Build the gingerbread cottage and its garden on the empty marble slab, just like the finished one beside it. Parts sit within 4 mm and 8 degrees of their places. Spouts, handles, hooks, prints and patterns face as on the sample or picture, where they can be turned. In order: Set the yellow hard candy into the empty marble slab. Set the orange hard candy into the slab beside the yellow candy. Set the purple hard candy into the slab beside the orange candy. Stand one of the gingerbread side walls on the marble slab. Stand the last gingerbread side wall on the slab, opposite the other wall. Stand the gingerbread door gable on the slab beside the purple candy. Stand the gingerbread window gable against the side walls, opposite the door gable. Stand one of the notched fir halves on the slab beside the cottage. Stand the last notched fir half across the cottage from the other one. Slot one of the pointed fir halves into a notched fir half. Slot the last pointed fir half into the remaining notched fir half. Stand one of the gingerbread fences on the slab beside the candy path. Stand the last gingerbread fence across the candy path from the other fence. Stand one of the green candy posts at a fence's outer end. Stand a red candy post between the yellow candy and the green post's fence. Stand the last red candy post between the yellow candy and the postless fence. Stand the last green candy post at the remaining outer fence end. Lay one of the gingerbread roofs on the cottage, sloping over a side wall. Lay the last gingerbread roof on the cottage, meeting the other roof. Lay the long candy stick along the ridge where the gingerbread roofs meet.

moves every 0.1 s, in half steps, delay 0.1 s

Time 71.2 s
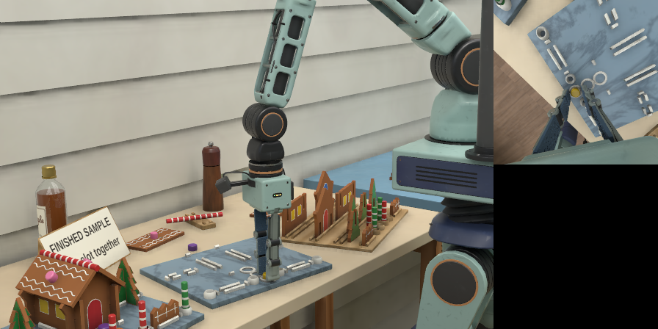C513 R505626600500600501461499592028e537475610

hold
R500484500500500500507
R501464503
R504438512
R509422527500502500500
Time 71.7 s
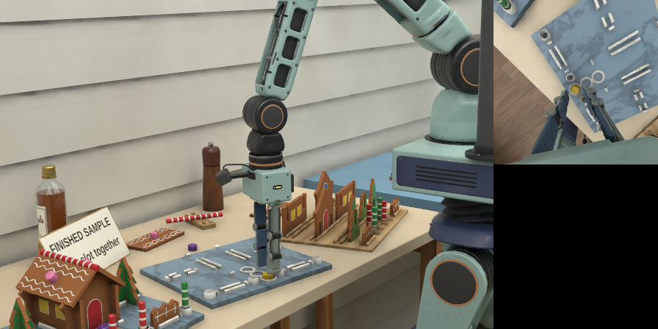C513 R505620600500600501461499592035e539472611

R515428555500512500500
R523446580501524498500
R528470594501526498500
R528486599500526500500
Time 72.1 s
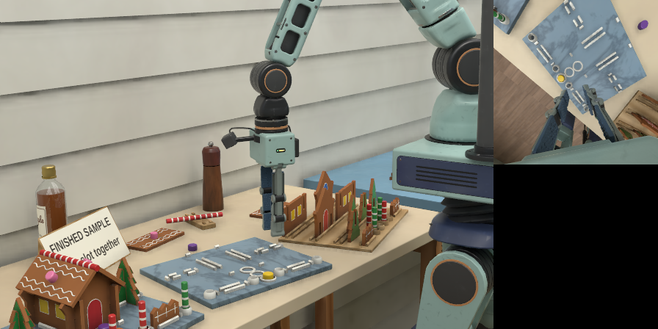C513 R509606613500600501472499596035e551461619

R529492603500526500500
R529490603501526498500
R531490602501524498500
R531492602503524499500
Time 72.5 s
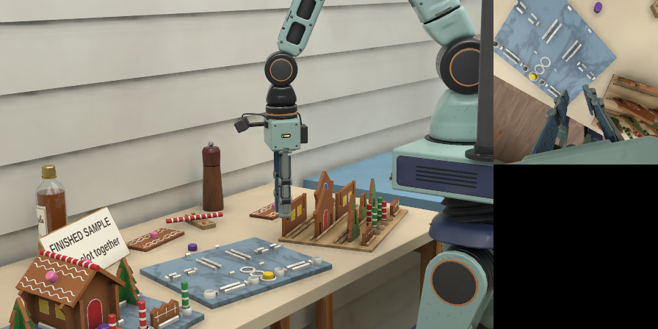C513 R515604636500600500491500600035e557457630

R529492601502526501500
R529492601500526500500
R529492601501524498500
R529492603503524499500
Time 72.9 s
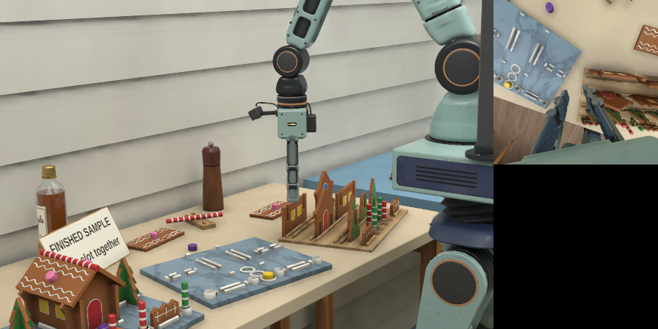C513 R522602658500600500510500600035e562456640

R529492603502526501500
R531490604500526500500
R531490602500524500500
R529492601503524499500
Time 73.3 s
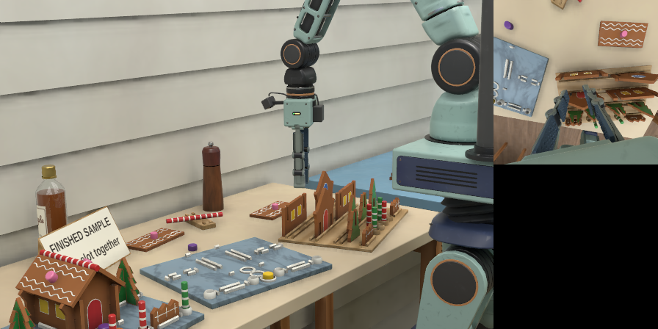C513 R529600680500600500529500596035e566456649

R529492601503526499500
R529492601502526501500
R529492601502524501500
R531492604500524500500
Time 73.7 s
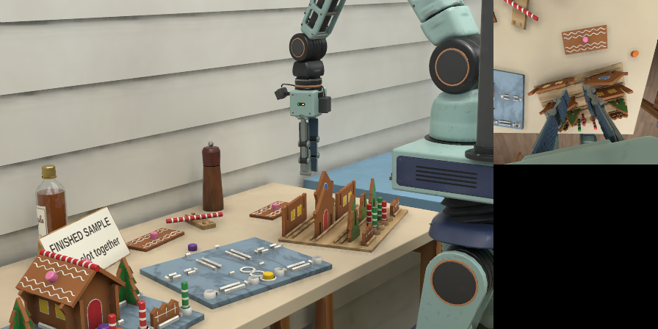C513 R535598702500600500546500589035e569459658

R529490603500526500500
R529492601502526501500
R530494600503524499500
R531496602503526499500
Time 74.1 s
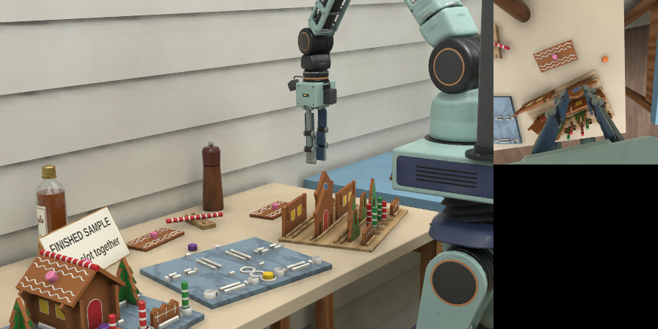C513 R542596725500600500562500578035e570463668

R528510599502528501500
R528528594502530501500
R523556580502522501500
R517576560502512501500
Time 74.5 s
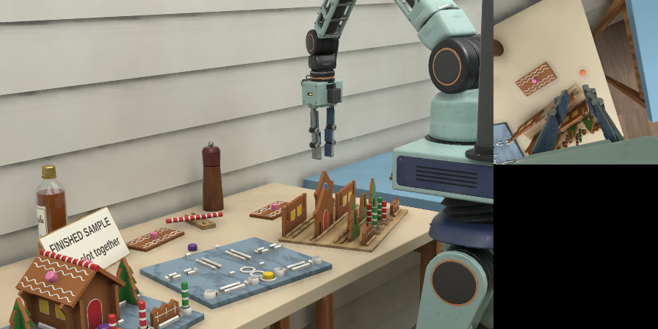C513 R548600746500600500577499564035e570472680

R510576536
R504564517
R500544504
R497524501
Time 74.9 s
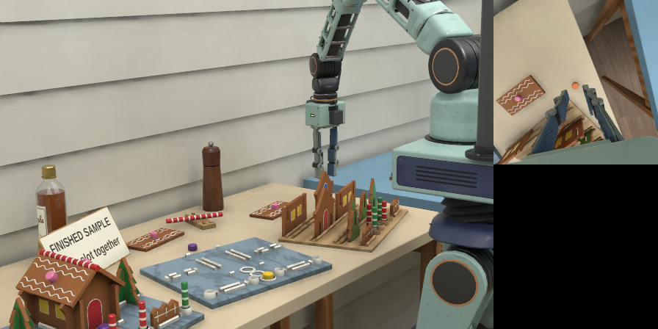C513 R551615753500600500579500561035e568485690

R498510499
hold
R500502500
hold
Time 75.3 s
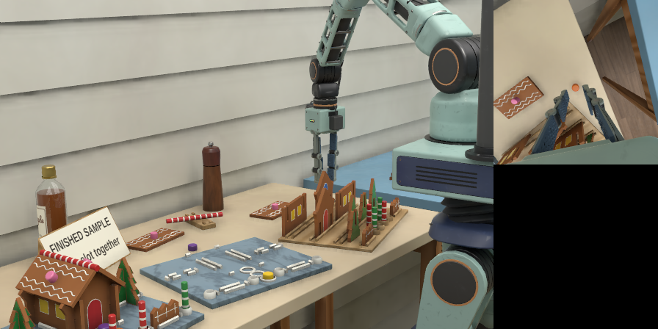C513 R550618753500600501579499562035e568487691

hold
R501516496
R502532494498500499500
R500544494
R499544497
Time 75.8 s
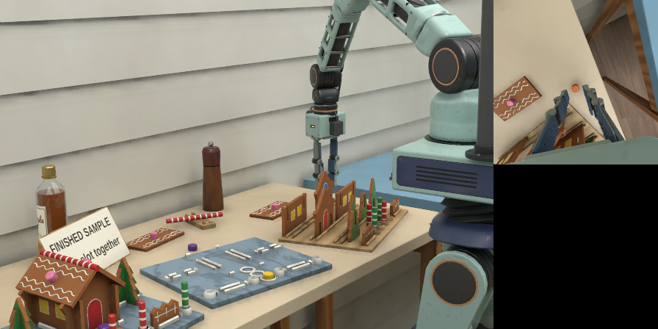C513 R551622752500600500579499562035e567489692

R501534498
R502520501
hold
hold
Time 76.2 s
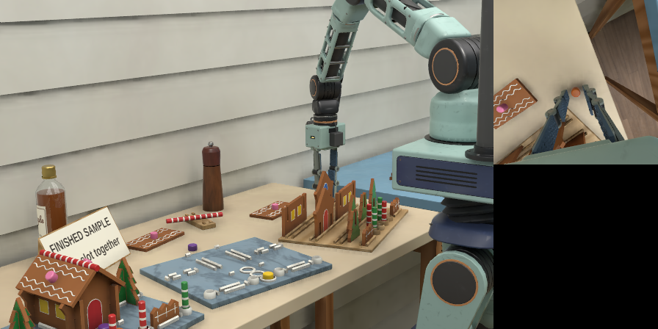C513 R551629752501600500579499562035e567493695

hold
R500500500
R500500500500500500481
hold
hold
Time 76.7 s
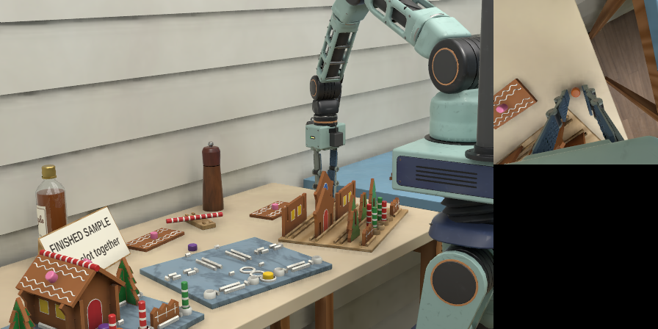C513 R551629752500600500579499562029e567493695

hold
hold
hold
R500482500
R501458498e496472481
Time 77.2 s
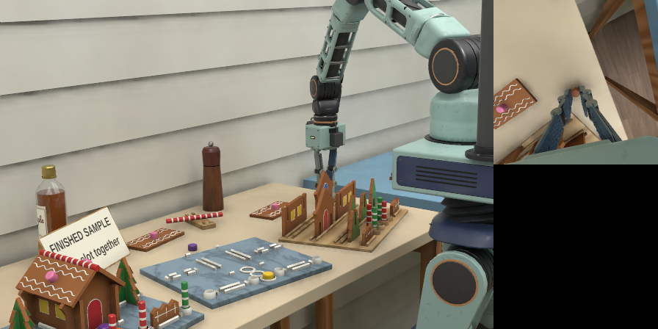C513 R551629752500600500579499562019e567493695

R498430493e499454470
R493412484
R490402470
R484406453
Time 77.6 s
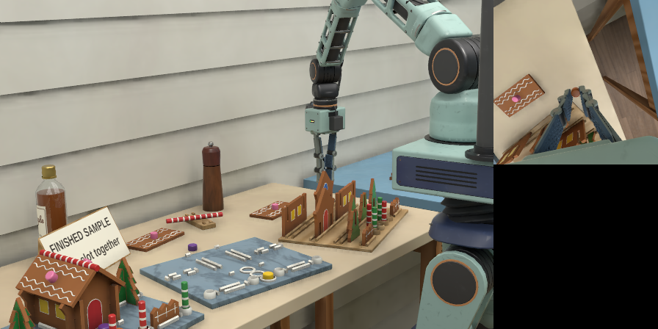C513 R550615750500600501579500562019e567484689

R475426430
R469450413
R466474399
R465492396
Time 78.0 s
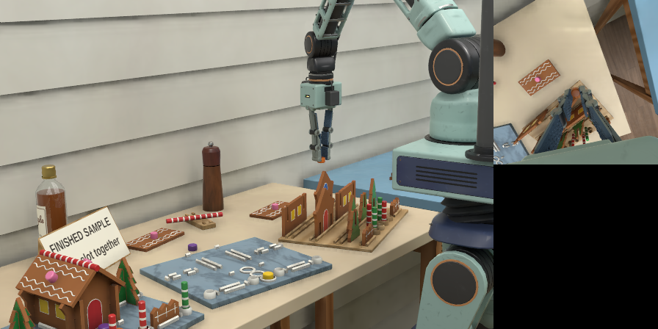C513 R545599736500600501579500562019e568469675

R465506396
R465512396
R464514394
R465512396
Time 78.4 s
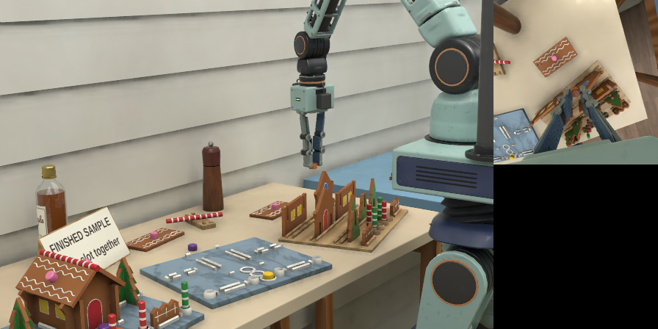C513 R537599713500600501579499561019e565462662

R466514395
R465514396
R465514396
R464514394498498499500
